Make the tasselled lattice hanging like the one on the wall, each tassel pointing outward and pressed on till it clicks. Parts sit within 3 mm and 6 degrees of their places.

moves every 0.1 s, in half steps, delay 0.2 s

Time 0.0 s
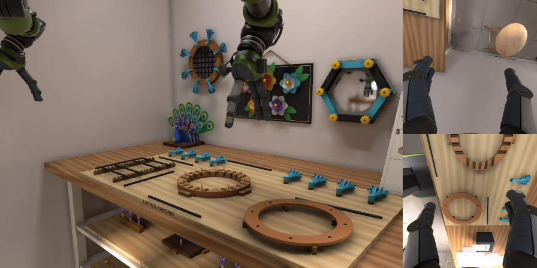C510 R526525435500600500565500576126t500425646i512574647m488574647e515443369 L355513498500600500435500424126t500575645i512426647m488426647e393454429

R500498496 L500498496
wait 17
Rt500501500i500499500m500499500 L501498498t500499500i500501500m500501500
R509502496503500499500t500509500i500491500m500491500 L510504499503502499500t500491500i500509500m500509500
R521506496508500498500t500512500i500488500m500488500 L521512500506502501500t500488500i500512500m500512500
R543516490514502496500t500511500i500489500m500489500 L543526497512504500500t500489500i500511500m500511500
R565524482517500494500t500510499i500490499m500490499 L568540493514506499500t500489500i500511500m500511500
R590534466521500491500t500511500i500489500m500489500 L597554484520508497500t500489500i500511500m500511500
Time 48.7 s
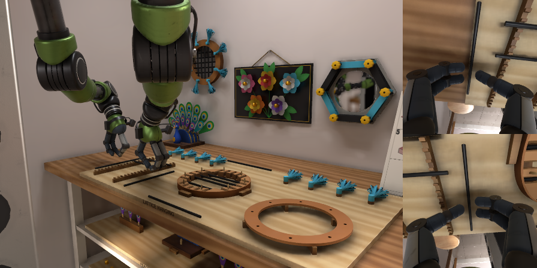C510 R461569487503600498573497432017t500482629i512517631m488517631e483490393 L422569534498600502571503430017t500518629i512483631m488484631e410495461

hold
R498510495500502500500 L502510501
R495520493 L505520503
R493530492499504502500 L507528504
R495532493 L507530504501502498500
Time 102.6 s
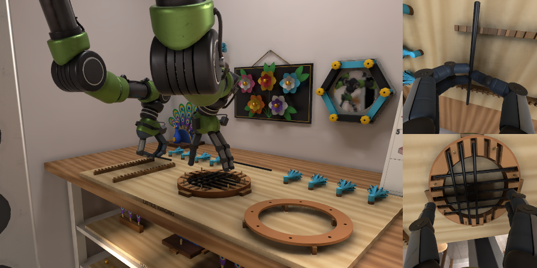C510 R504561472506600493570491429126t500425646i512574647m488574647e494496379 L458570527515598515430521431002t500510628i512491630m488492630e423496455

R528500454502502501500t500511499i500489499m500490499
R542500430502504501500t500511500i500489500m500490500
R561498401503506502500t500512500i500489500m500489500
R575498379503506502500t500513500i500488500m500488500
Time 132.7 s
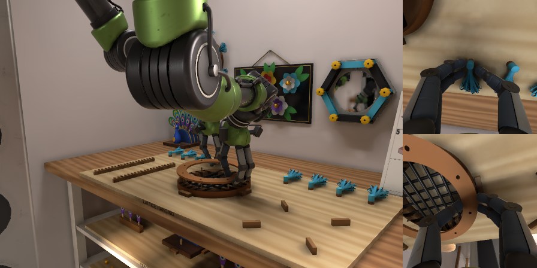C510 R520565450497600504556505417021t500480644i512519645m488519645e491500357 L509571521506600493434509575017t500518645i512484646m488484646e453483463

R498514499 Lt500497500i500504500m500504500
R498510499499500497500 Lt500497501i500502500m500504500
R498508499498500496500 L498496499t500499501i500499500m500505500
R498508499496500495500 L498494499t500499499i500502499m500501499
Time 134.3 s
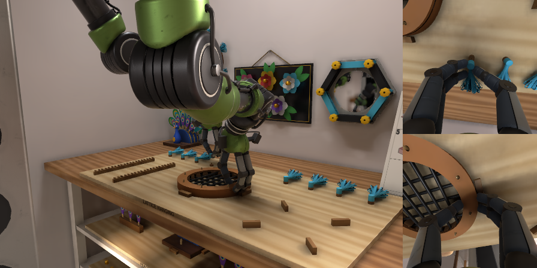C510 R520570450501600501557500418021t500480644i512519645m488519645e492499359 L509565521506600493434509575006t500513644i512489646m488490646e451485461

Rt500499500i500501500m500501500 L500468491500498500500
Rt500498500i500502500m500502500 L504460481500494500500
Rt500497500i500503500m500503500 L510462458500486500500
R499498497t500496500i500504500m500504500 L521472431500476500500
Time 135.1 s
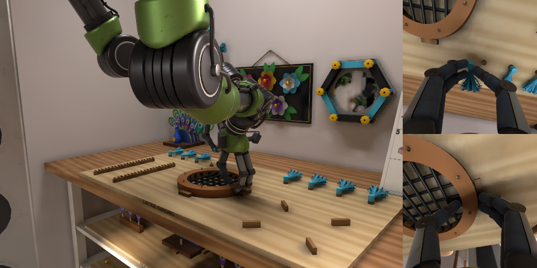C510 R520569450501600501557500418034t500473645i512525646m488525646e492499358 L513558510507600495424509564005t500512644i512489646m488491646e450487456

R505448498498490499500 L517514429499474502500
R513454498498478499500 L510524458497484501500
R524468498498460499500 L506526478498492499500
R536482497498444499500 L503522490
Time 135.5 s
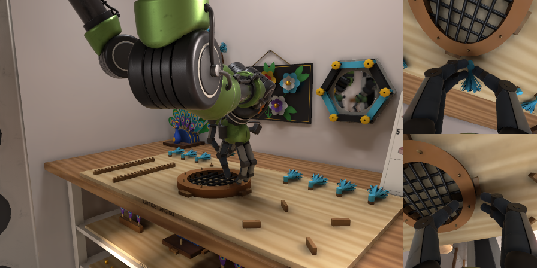C510 R521563450501600500559500419039t500471646i512527647m488527647e491499358 L517559495508600496413508549005t500512644i512489646m488491646e451488451

R550492496497426498500 L500514496
R559496494496412495500
R566498494495402488500
R566498494494398483500
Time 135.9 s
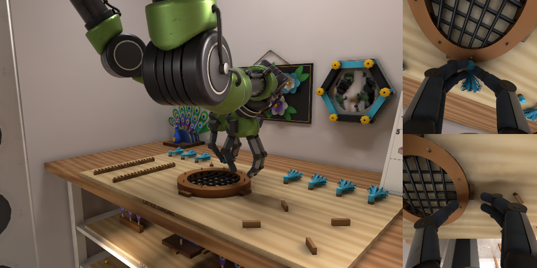C510 R527560449502600500581498442039t500471646i512527647m488527647e495499363 L518563493508600496412509547005t500512644i512489646m488491646e453487450

R566498494495396476500
R564498493497396473500
R565498491501396473500
R565498491504398472500
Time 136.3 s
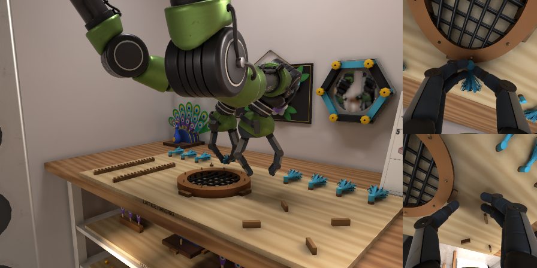C510 R538560448512599501599488495039t500471646i512527647m488527647e502496373 L518563493508600496412509547005t500512644i512489646m488491646e453487450

R566498489508398477500
R568498490509396480500
R569498491508396486500
R569498491504396493500
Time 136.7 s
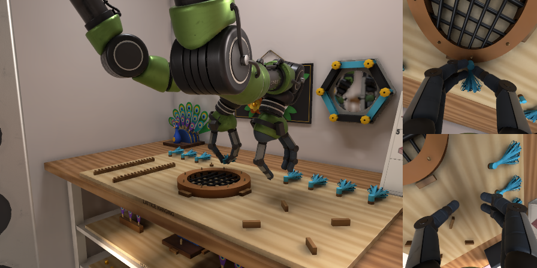C510 R549560447522596515584473548039t500471646i512527647m488527647e504496375 L518563493508600496412509547005t500512644i512489646m488491646e452487450

R569498491497396501500
R571498492488396505500
R571498492482396504500
R570498494477396503500
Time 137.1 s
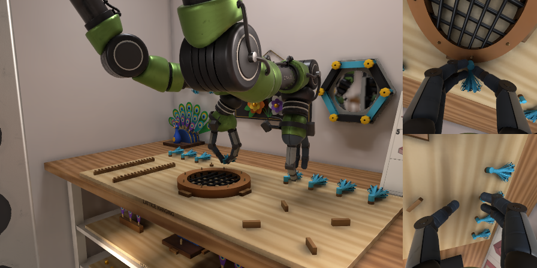C510 R561560446513595528543469585039t500471646i512527647m488527647e507494377 L518563493508600496412509547005t500512644i512489646m488491646e453487450

R568496493477396501500
R567496495476396498500
R566496494478396494500
R565498495480400491500
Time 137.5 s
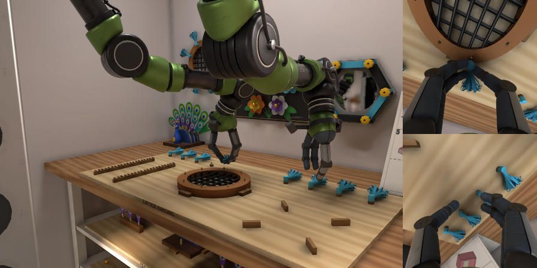C510 R573560446497598520489480597039t500471646i512527647m488527647e516489385 L518563493508600496412509547005t500512644i512489646m488491646e452487450

R557498493486412492500
R549502495494426494500
R535510495499446497500
R523520497501464498500
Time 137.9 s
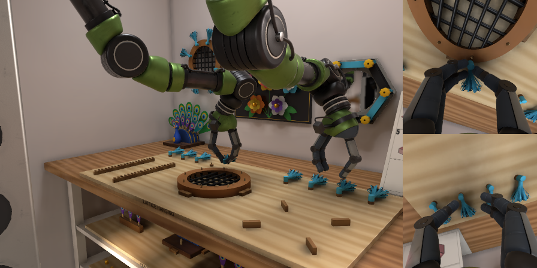C510 R583560445493600507440491579039t500471646i512527647m488527647e520486390 L518563493508600496412509547005t500512644i512489646m488491646e452487450

R511522497501480498500
R503520499
hold
R498506499
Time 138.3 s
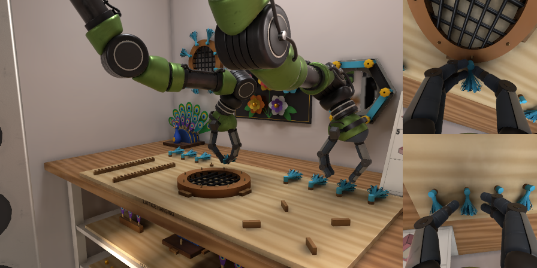C510 R587563444493600505425491565039t500471646i512527647m488527647e521486389 L518563493508600496412509547005t500512644i512489646m488491646e452487450

R498500499500500500500
hold
hold
R499510497500502500500t500505500i500496500m500496500 L497500498
R500522496500504500500i500495500m500495500 L496502495500498500500
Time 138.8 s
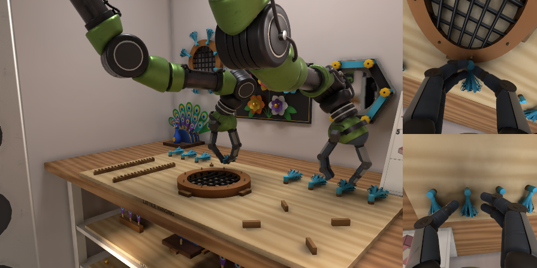C510 R587564444493600505424491565039t500471646i512527647m488527647e522485390 L518563493508600496412509547005t500512644i512489646m488491646e452487450

R500530496t500505500i500495500m500495500 L493504492
R498532495501504498500t500505500i500495500m500495500 L493506489
R498526496t500503500i500499500m500498500 L493508492
R499518497t500506498i500496499m500496499 L494510494
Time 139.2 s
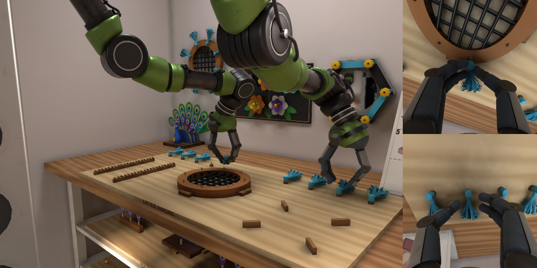C510 R587567444493600505425491566030t500476646i512523647m488523647e523485390 L518564492508600496412509546005t500512644i512489646m488491646e452488450

R498508499t500502500i500499500m500499500 L498512496
Rt500504499i500496499m500496499 L498512499
Rt500500501i500499500m500499500
Rt500498500 L498504499
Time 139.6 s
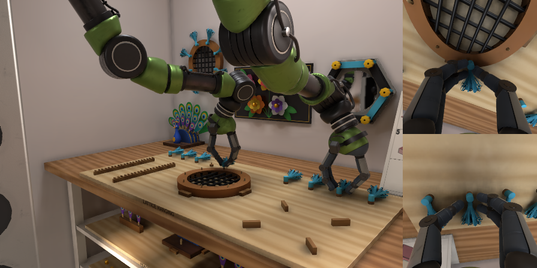C510 R587571443493600506426491567021t500481645i512520646m488520646e523484391 L517565491508600496412509546005t500512644i512489646m488491646e452488450

hold
Lt500494498i500508497m500506497
R498498499
hold
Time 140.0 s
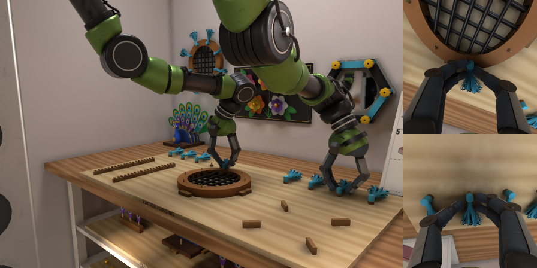C510 R587571444494600506426491567021t500480645i512519646m488518646e523484391 L517566491508600496412509546005t500512644i512489646m488491646e452488450

Rt500504500i500496500m500496500 Lt500497499i500504499m500503499
R497498498 L498500499t500499500i500500501m500500501
Rm500496500 Lt500502500i500499500m500498500
Rt500504500i500496500m500496500 L498500499t500503500i500498499m500497500
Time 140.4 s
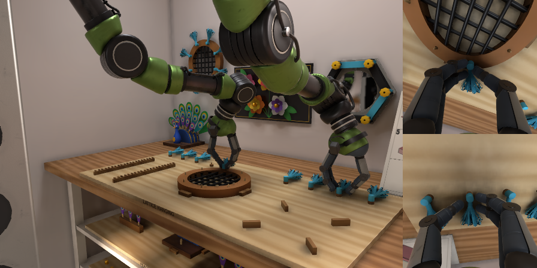C510 R587571444494600506426491567018t500481645i512517646m488517646e523484391 L517566491508600496412509546006t500512644i512488647m488490646e452488450

Rt500504500i500496500m500496500 Lt500504500i500497499m500496500
Rt500504500m500496500 L497496501t500506500i500495499m500493500
Rt500504500i500496500m500496500 L497490501t500504501i500495500
Rt500499500i500499500m500500501 L498482499t500503501
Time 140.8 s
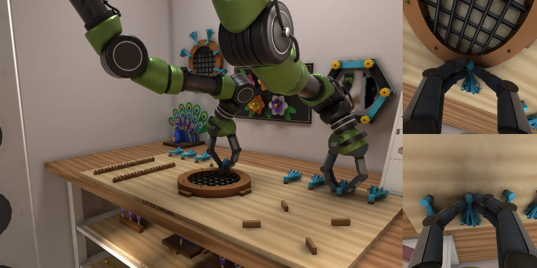C510 R587571443494600506426491567010t500486645i512513646m488513646e523484391 L517567491508600496412509546012t500516644i512485646m488487646e452488450

R499496497t500503499i500497499m500498499 L498478499m500498500
R499494497t500507497i500495498m500495498 L498474499
R499492497t500509496i500493497m500493497 L499476497m500499500
R498486499 L501480494t500501500
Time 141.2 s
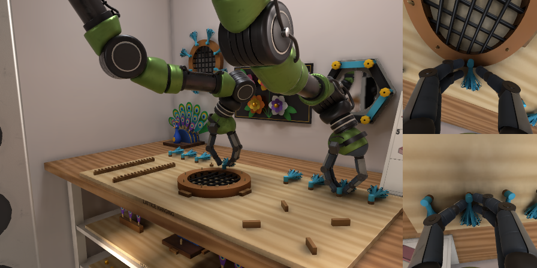C510 R587571443494600506426491567008t500487645i512513647m488511647e523484391 L517564491508600496412509546021t500519645i512481646m488482646e452488449

R498480499t500508497i500492497m500493497 L505488487
R498476499 L511494481
R497474498 L513500477
R497476498 L513504477500498500500
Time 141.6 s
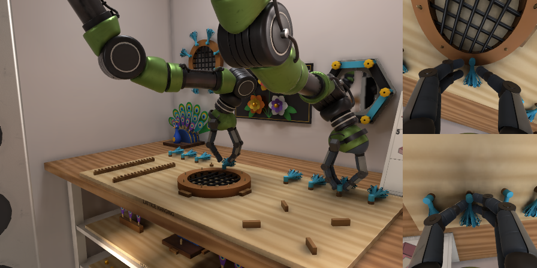C510 R587569443494600506426491567006t500488644i512512646m488511646e523485390 L518562490508600496412509546022t500520645i512481646m488481646e451488449

R498480499 L510506483
hold
hold
hold
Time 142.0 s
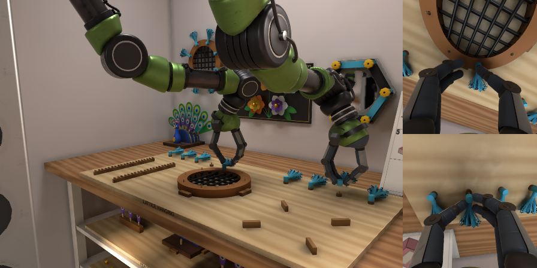C510 R587565443494600506426491567006t500488645i512512646m488510646e522486389 L520562487508600496411509545022t500520645i512481646m488481646e453488448

hold
L498506499
L498510499
L498518499t500499501
L498524499
L499528497
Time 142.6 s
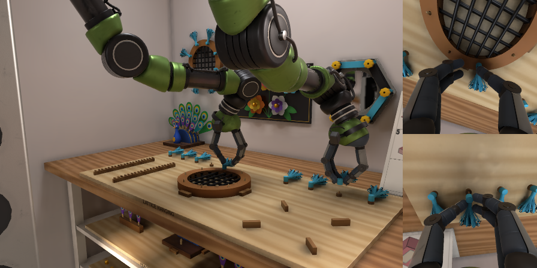C510 R587565443494600506426491567006t500488645i512512646m488510646e522486389 L520563487508600496411509545022t500520645i512481646m488481646e453487448

L499532497
L501534498t500501502
L502534497
L502534497t500503503
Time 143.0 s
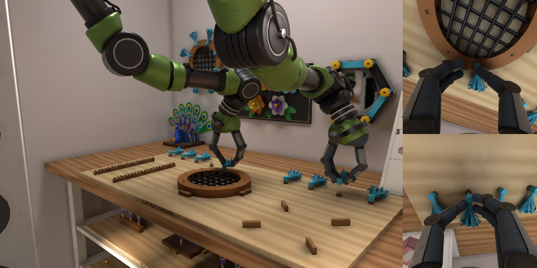C510 R587565443494600506426491567006t500488645i512512646m488510646e522485390 L520563487507600497411507545020t500518644i512481646m488481646e454487449

hold
Lt500504504
hold
L502528497t500505504
L500518496t500505504
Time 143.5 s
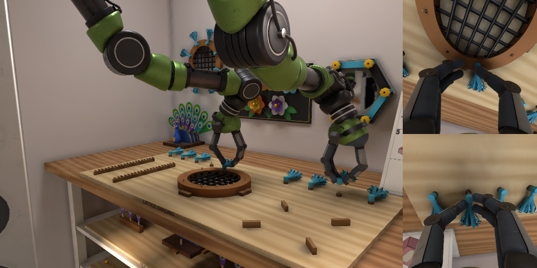C510 R587565443494600506426491567006t500488645i512512646m488510646e522485390 L520563487506600498411506545020t500518644i512481646m488481646e455486449

R502494501 L500504496t500505504
R501486503 L499488497t500505504
R495470504500502500500 L495480504498502496500
R484460507 L487476515499504497500
R465460517500506500500 L473478535501508498500t500499499
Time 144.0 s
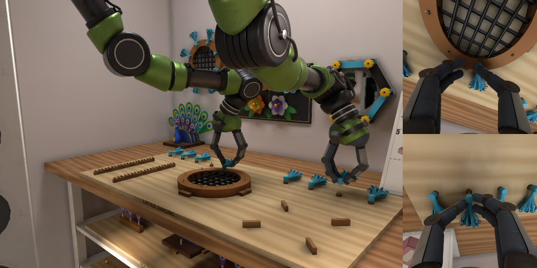C510 R587564443494600506426491567006t500488645i512512646m488510646e522486389 L520562487507600497411507545022t500521647i512481646m488481646e454487448

R444470530500510500500 L458486557500512500500t500497497
R418484548500516500500 L441494584500516500500t500497497
R396492565500520500500 L429498609501518503500
R378498578499524502500 L419500627502522504500
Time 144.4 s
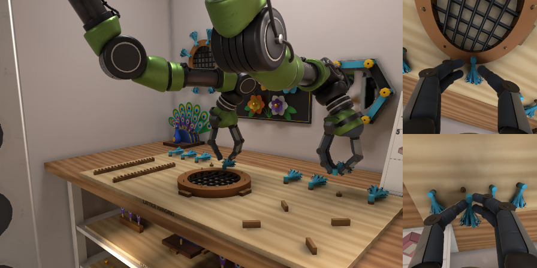C510 R583559446494600506428491569006t500488645i512512646m488510646e519487389 L517560492507600496413508548024t500522647i512481646m488481646e451489449

R367498585499526502500 L412500634502524504500
R360500588499526502500 L409500637503526502500
R358500587500526500500 L409498637503524502500
R363498583500526500500 L410498635505524503500
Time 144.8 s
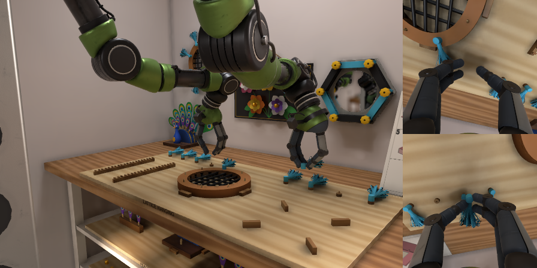C510 R565558458494600507437491577006t500488645i512512646m488510646e513486394 L505559510505600496419507558022t500520645i512481646m488481646e446489454

R376498577500524500500i500491496m500494498 L414498631505524503500
R396502563502520501500 L423502615505522503500
R420506549501516503500 L436504597503518502500
R446516531 L454512568503512502500
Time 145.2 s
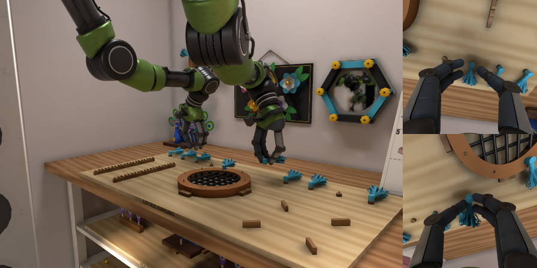C510 R543558472496600507449492585006t500488645i512512646m488510646e507483403 L491560533504600496427505568022t500520645i512481646m488481646e442489462

R470522517501506503500 L469520542503508502500
R485524506 L483522522
R496518500500502500500 L492518509
R499512497 L497512501
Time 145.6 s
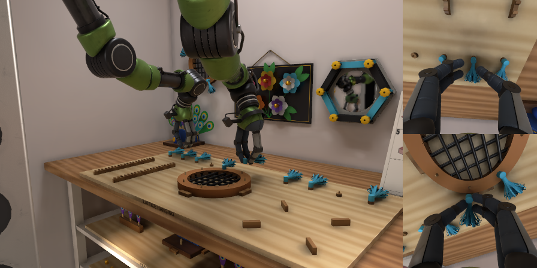C510 R533560478496600507455491589006t500488645i512512646m488510646e504479409 L482562546502600497433504574022t500520645i512481646m488481646e440487468

hold
R499502497
hold
L499498497
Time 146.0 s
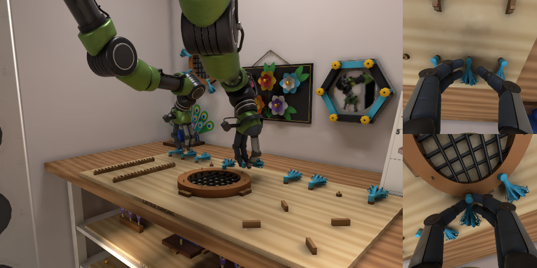C510 R532563479496600507456492589006t500488645i512512646m488510646e505477411 L481564548502600498434503575022t500520645i512481646m488481646e440486469

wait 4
R501498494 L500496496
hold
hold
R500498496
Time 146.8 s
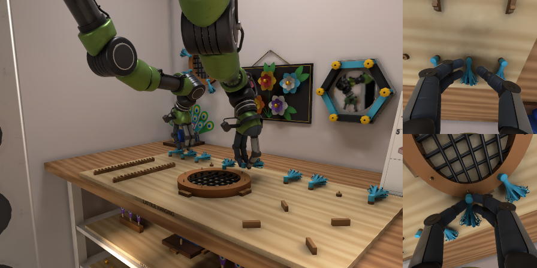C510 R532563479496600507456492589006t500488645i512512646m488510646e505477411 L481564548502600498434503575022t500520645i512481646m488481646e440486469

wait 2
R498500496 L503510499
R496500495 L507522499
R492502493 L509530500500498500500
R491504495503502499500 L507532499
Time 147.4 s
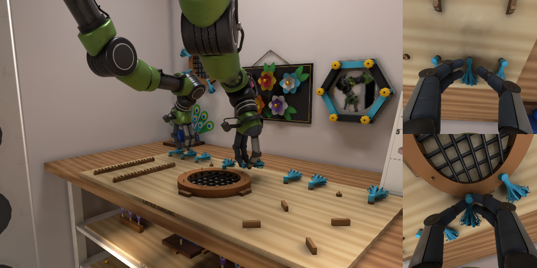C510 R532563479496600507456492589006t500488645i512512646m488510646e505477411 L481565547502600498434503575022t500520645i512481646m488481646e440486469

R492508493 L505524498
R496510495 L502518497
R498512496
R499512497
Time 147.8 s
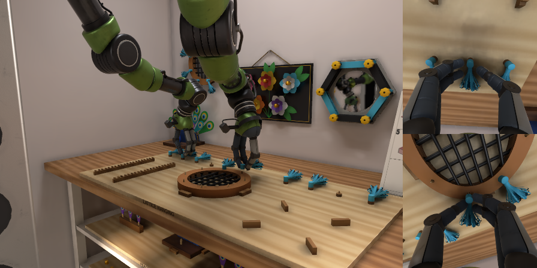C510 R531564478496600508456491589006t500488645i512512646m488510646e504478410 L483570548502600498433503574022t500520645i512481646m488481646e443484471

hold
hold
Ri500493497
hold
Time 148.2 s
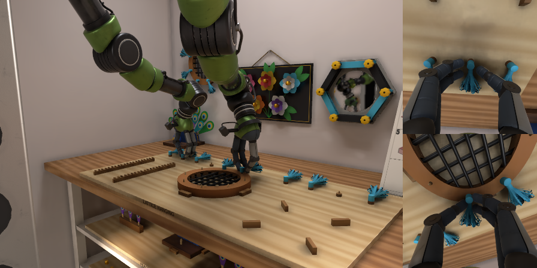C510 R531566478496600508456491589006t500488645i512512646m488510646e504478411 L483571548502600498433503574022t500520645i512481646m488481646e443483472

hold
R499500497t500504499i500496499m500497499 Lt500495500i500505500m500504500
Rt500499500i500499500m500500501 L500498500
Rt500499500i500501500m500502500 Lt500495500
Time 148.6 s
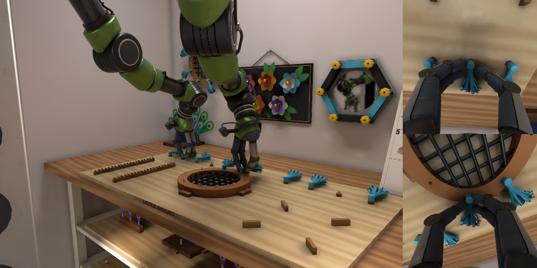C510 R531566478496600509456491589006t500488645i512512646m488510646e504478411 L483571548502600498433503574022t500520645i512481646m488481646e443483472

Rt500497500i500503500m500503500 Lt500495500i500505500m500504500
R499498497t500496500i500504500m500504500 Lt500495500i500505500m500504500
R500494496t500494500i500505500m500506500 Lt500495500i500505500m500504500
R500486496t500493501 Lt500501500i500499500m500504500
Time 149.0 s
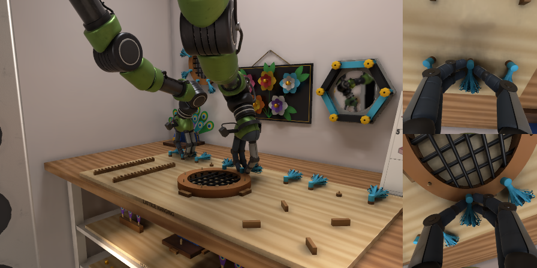C510 R531567478496600508456491589010t500486645i512514646m488513647e504477411 L483571548502600498433503574012t500515645i512486646m488485646e444483472

R500478496t500496501 Lt500497498i500503498m500502499
R499474497m500502500 L499496497t500493496i500506497m500504498
R499474497 L499492497t500489496i500509497m500505498
R496478500t500501500 L499488497m500505498
